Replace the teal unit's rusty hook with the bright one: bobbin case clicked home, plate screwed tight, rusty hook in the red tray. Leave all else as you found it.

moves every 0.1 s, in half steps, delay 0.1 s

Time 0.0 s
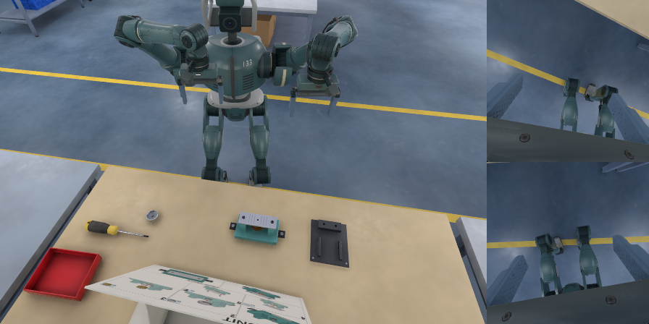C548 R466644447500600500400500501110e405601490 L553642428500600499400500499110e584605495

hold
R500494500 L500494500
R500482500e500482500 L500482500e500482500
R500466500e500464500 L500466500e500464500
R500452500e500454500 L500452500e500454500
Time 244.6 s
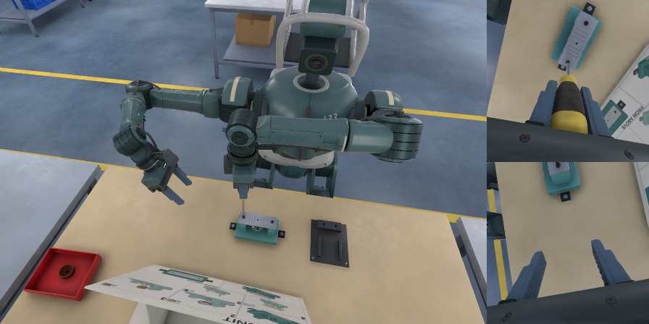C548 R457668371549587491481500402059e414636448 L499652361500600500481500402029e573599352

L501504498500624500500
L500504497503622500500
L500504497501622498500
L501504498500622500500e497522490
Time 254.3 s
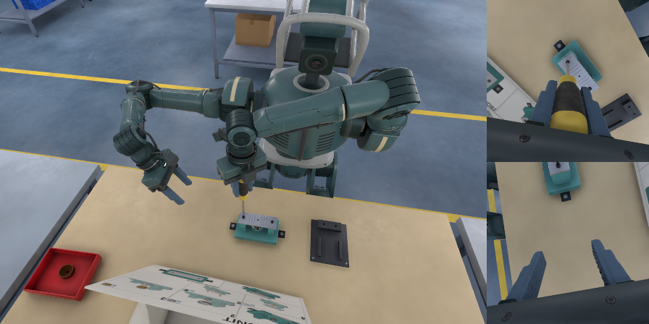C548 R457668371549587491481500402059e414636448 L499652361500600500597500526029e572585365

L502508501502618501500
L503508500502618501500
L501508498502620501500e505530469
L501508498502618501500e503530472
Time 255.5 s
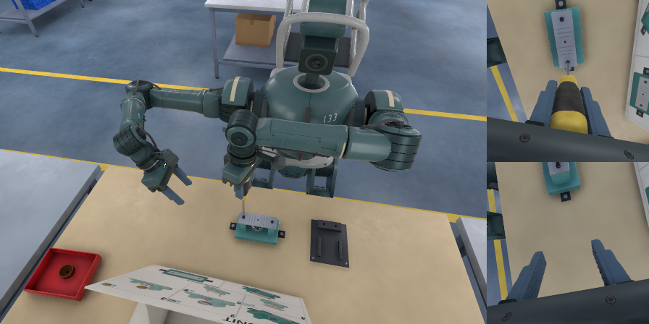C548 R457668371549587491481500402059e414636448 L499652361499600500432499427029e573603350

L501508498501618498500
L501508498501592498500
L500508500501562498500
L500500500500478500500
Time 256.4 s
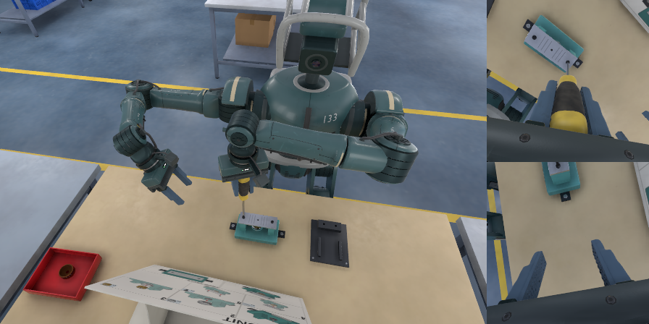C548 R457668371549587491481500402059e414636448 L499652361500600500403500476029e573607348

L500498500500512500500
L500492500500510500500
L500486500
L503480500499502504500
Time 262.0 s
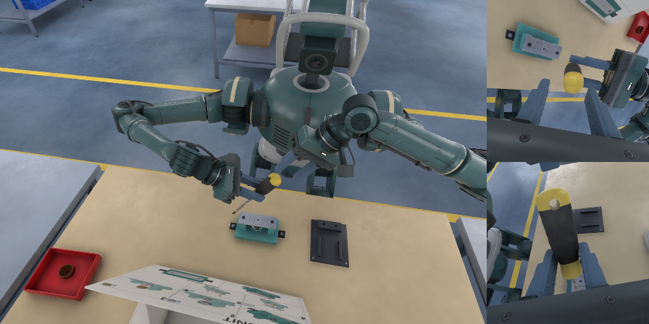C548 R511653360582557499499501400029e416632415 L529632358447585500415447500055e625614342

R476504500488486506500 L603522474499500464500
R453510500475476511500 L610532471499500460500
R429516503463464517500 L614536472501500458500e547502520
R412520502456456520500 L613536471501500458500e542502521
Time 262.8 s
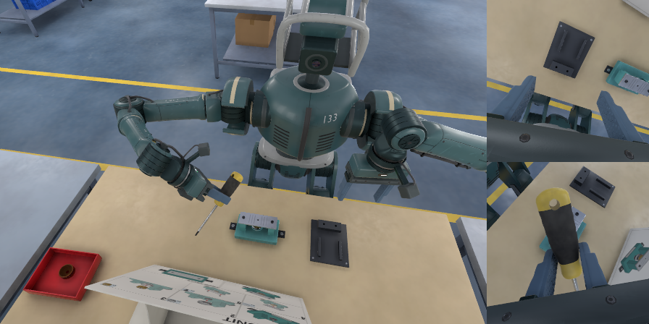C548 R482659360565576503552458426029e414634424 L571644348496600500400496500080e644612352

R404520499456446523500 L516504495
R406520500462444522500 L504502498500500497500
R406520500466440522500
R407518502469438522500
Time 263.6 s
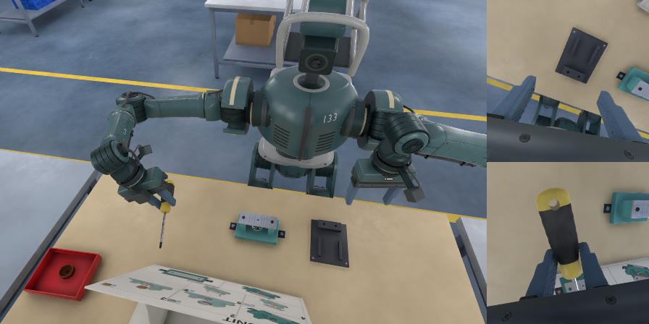C548 R442668360535594503592465517029e413635430 L573644347500600500400500500080e645611353

R406518500479434522500
R406518500485432521500
R406518500489432522500
R406516500491432523500
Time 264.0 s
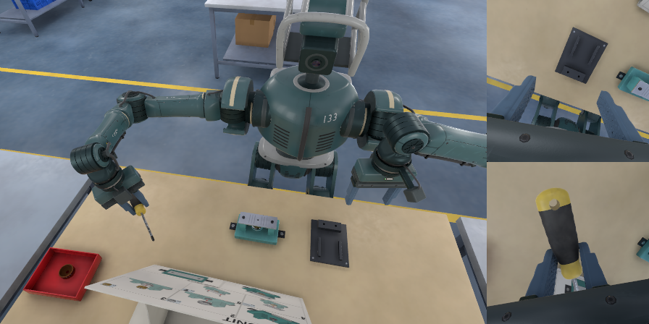C548 R424671360521598504579481558029e413635431 L573644347500600500400500500080e645611353

R407516499491430523500
R407518499492430521500
R408526497492432521500
R422540498493444520500
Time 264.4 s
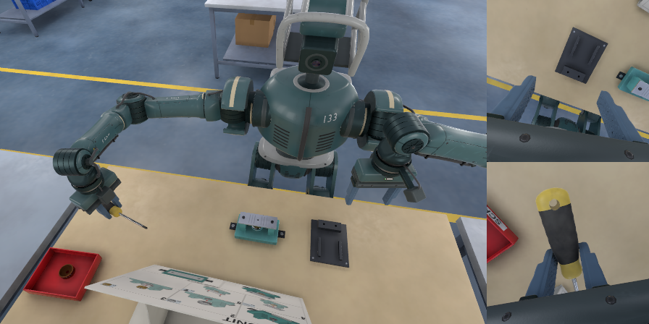C548 R401676360501600504537496593029e413636431 L573644347500600500400500500080e645611353

R447556498495460514500
R472570497497478508500
R490578497
R498572499
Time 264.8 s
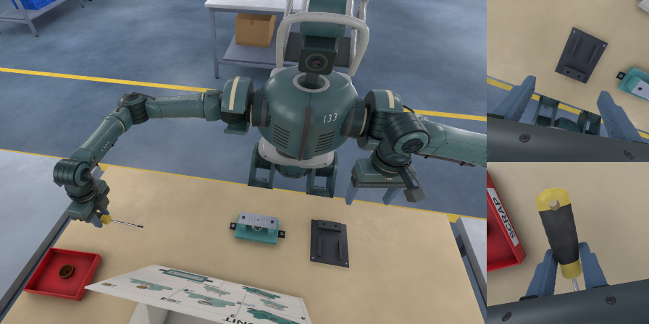C548 R394690360494600501519500598029e413638433 L573644347500600500400500500080e645611353

R500554500500500500500
R500532500
R501512498
hold
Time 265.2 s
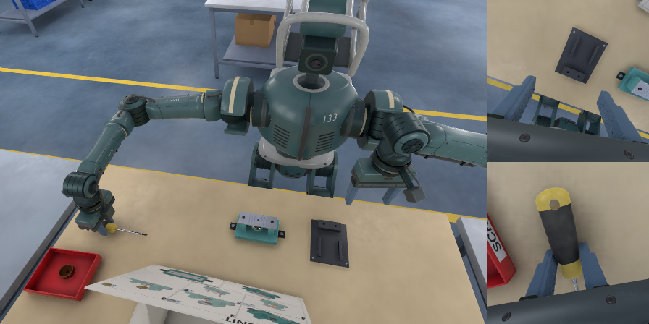C548 R394698360494600501519500598029e413639433 L573644347500600500400500500080e645611353

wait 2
R500502500
R500506500
R500508500
R500508500
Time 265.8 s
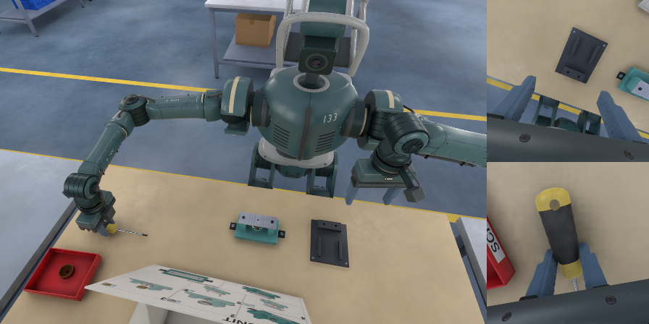C548 R394699360494600501519500598029e413639433 L573644347500600500400500500080e645611353

R500508500
R500508500
R500510500
R500510500
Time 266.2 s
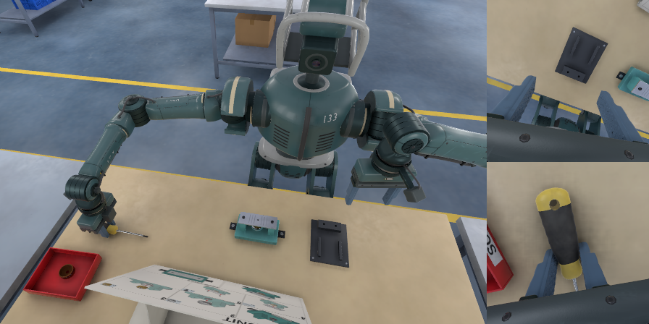C548 R394701360494600501519500598029e413640432 L573644347500600500400500500080e645611353

R500500500
hold
hold
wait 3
R500500500500500500521
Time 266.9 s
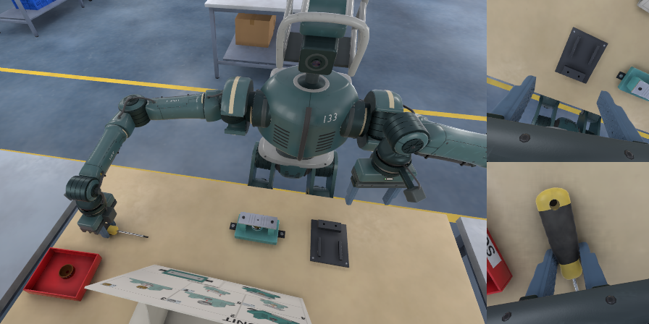C548 R394701360494600501519500598029e413640432 L573644347500600500400500500080e645611353

hold
R500498500
hold
R500496500
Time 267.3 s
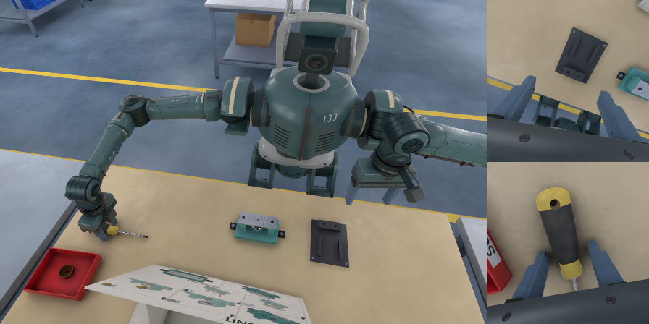C548 R394701360494600501519500598050e413640432 L573644347500600500400500500080e645611353

R500486500
R500472500
R500452500
R500436500
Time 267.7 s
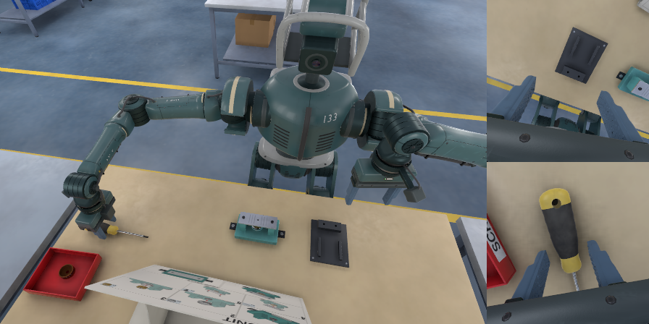C548 R394695360494600501519500598050e413639433 L573644347500600500400500500080e645611353

R506424505
R517420510500500500530
R540426519
R560436529
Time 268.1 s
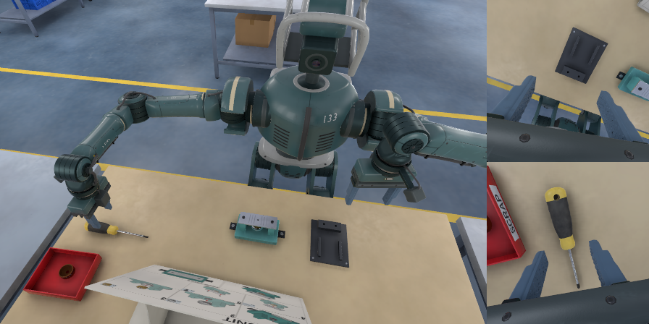C548 R398679362494600501519500598063e413637435 L573644347500600500400500500080e645611353

R571446535
R570454536
R554468527
R535480516
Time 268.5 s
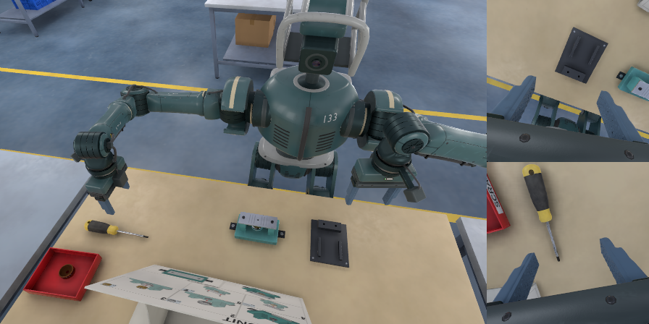C548 R411669369493600501519501598080e413635440 L573644347500600500400500500080e645611353

R517492507
R505498504
hold
hold
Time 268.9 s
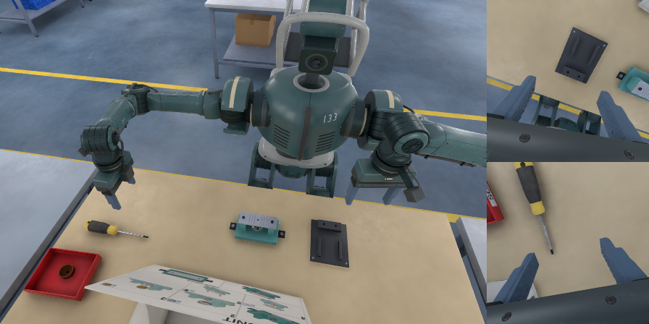C548 R414667370494600501519500598080e413635441 L573644347500600500400500500080e645611353

hold
hold
hold
hold
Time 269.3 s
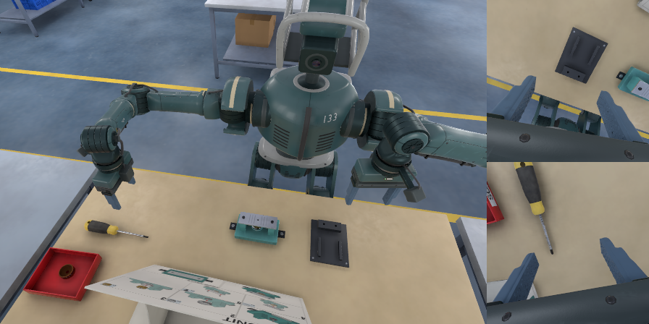C548 R414668370494600501519500598080e413635441 L573644347500600500400500500080e645611353

hold
hold
hold
hold
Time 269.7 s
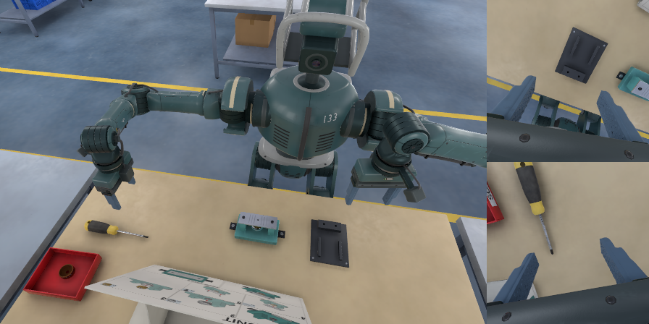C548 R414668370494600501519500598080e413635441 L573644347500600500400500500080e645611353

done
